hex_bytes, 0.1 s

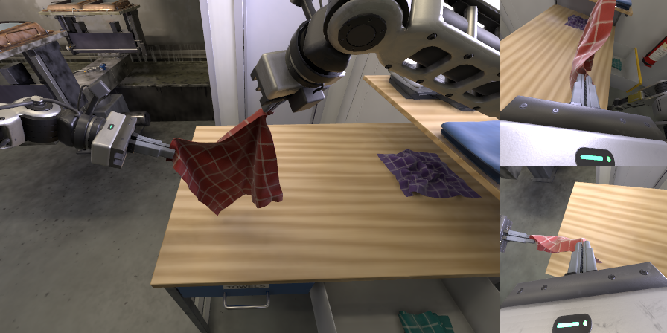R 35 173 349, -30 74 61, 89 0 45, 2. L -174 280 348, 88 45 16, 18 0 -98, 2. Base. Head 0 43. Camera 1361, 0 68 73, 100 0 0

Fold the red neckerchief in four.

7A47BD7FB8497A57A0FEE7FD8427937D074381FFF0800800800800800
